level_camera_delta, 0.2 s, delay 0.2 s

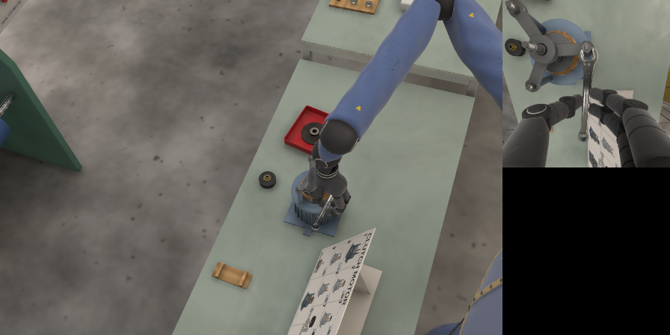R 60 1490 817, 0 100 0, 88 0 -48, 8, tips 0 -16 176, 15 15 178, -15 14 178. Base. Camera 1700, -9 84 54, 99 11 0

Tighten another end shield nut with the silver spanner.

R497490487500501499492t500513494i500488495m500488495 B500500500
